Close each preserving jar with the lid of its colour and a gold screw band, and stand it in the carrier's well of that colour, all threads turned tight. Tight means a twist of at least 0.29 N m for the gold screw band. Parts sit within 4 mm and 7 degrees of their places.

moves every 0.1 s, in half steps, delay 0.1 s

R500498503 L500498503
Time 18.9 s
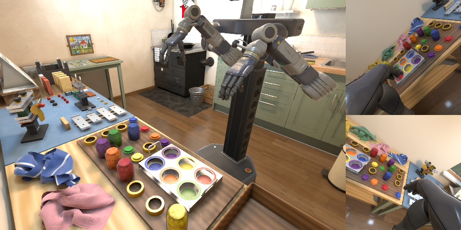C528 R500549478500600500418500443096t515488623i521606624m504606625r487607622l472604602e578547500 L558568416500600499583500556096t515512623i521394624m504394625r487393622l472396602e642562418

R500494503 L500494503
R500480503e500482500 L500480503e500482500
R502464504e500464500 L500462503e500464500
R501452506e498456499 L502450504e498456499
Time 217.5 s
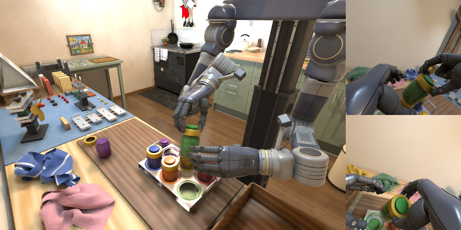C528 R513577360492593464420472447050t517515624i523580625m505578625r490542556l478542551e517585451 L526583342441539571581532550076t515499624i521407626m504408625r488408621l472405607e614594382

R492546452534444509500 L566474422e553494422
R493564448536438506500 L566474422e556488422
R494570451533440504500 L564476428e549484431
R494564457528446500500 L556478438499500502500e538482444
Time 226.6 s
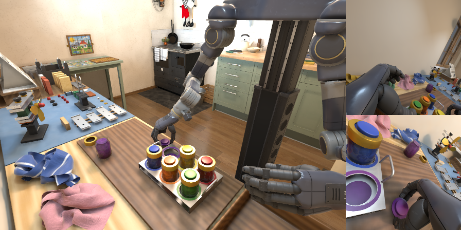C528 R488627415499600500401499489045t515515624i524574625m506575625r490540563l479539557e527582497 L546575318440539570580532550076t515499624i521407626m504408625r488408621l472406608e629589360

R481458495i499494499r500500497l501501498
R463440488l500500498
R440430482r500500497l500500498e457498465
R422428475500498500500r500500497l500500498e415478464
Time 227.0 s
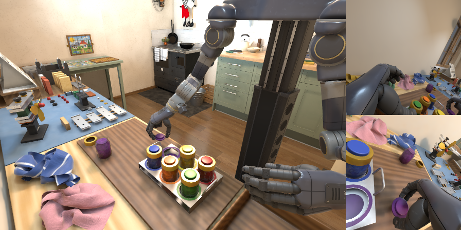C528 R480615413499600500401499489044t515515624i524574625m507574625r491540561l479540555e523583491 L546574318440539570580532550076t515499624i521407626m504408625r488408621l472406608e629589360

R404426468499496502500e405466458
R393424467t500511499r499501497l500501498e405456455
R388434463499498502500e409448456
R390454461499496502500e422446459
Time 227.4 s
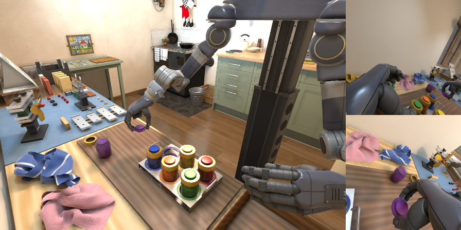C528 R460601406499600501401499487044t515515625i524574625m507574625r490541558l479540553e507577484 L546575318440539570580532550076t515499624i521407626m504408625r488408621l472406608e629589360

R391474463r500501499l500501499e438450462
R390488467499498502500e452454461
R402496471e464462462
R422500478497498503500t501511499r500501499e473470467
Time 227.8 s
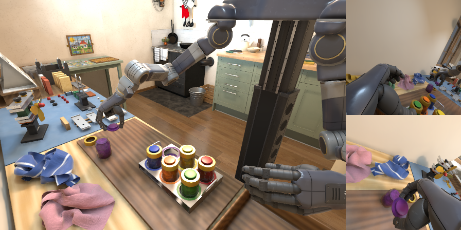C528 R434596397499600500401500485044t514515625i524574625m507574625r490542557l478541551e490563472 L546575318440539570580532550076t515499624i521407626m504408625r488408621l472406608e629589360

R449502487
R474500497500500503500
R490500502
hold
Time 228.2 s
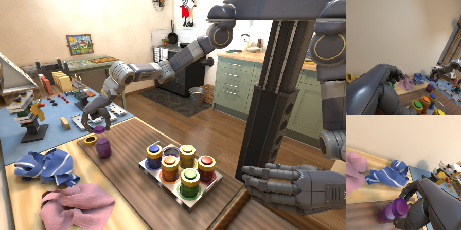C528 R426596394499600500401499484044t514515625i524574625m507574625r490542556l478542551e488560469 L546575318440539570580532550076t515499624i521407626m504408625r488408621l472406608e629589360

hold
hold
R503518503
R503534503
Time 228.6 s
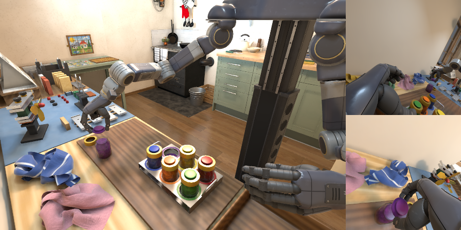C528 R426598394498600500401498484044t514515625i524574625m507574625r490542556l478542551e488561469 L546575318440539570580532550076t515499624i521407626m504408625r488408621l472406608e629589360

R503538503
R502532501
R502524501
R502516501
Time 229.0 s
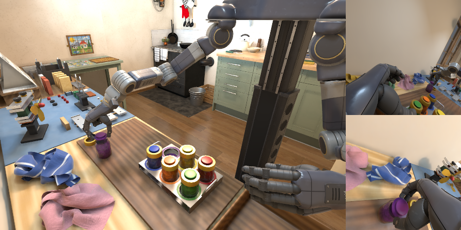C528 R426605394498600500401498484044t514515625i524574625m507574625r490542556l478542551e490564469 L546575318440539570580532550076t515499624i521407626m504408625r488408621l472406608e629589360

R502512501
R502508501t502511499r500501500
hold
hold
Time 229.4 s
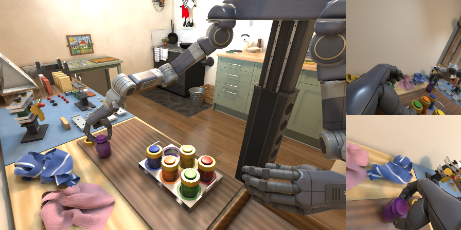C528 R426607394498600500401498484044t515515625i524574625m507574625r490543556l478542551e491565469 L546575318440539570580532550076t515499624i521407626m504408625r488408621l472406608e629589360

hold
hold
hold
Rt501510499i500495500
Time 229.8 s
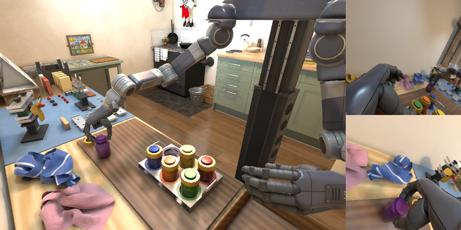C528 R426607394498600500401498484044t515515625i524574625m507574625r490543556l478542551e491565469 L546575318440539570580532550076t515499624i521407626m504408625r488408621l472406608e629589360

R504498501t500504500i500498500m500498500
Rt500499500i500501500m500501500
R502496501t500498500i500501500m500502500
R500488503t500497500i500503500m500503500
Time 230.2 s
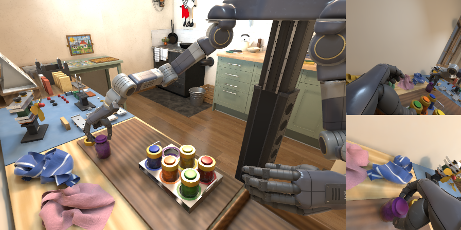C528 R426607394498600500401498484047t515514625i524576626m507576626r490543556l478542551e491565469 L546575318440539570580532550076t515499624i521407626m504408625r488408621l472406608e629589360

R499476504497498500500t500499500i499500500m500499500e491488505
R490464512497494500500t500497500i500502500m500502500
R477458525500486500500t500491500i500511500m500511500r500498503l500499501
R463478539500476500500t500492500r500497504l500498505
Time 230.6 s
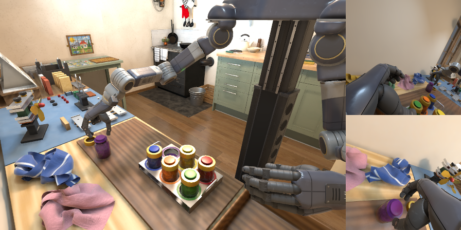C528 R424600397498600499402498478054t515510625i524579626m507579626r490543557l478541551e489562472 L546575318440539570580532550076t515499624i521407626m504408625r488408621l472406608e629589360

R450508552500470500500r500498506l500499504
R442542561500466500500t500499500r500499504l500499503
R441564563500464500500l501500502
R445570558499466502500r500500502e500496513
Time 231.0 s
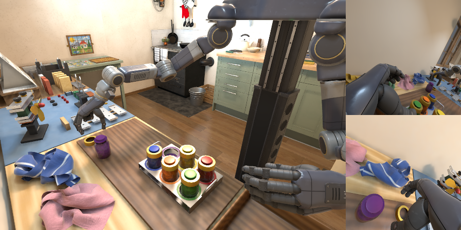C528 R413606407499600499409499458068t515505625i524588626m507588626r490540562l478540556e489561477 L546575318440539570580532550076t515499624i521407626m504408625r488408621l472406608e629589360

R451562550499470502500r500500502l501500502
R465546539499478502500r500500502l500500502
R482528522499486502500r500500502
R492512509r500500502l500500502
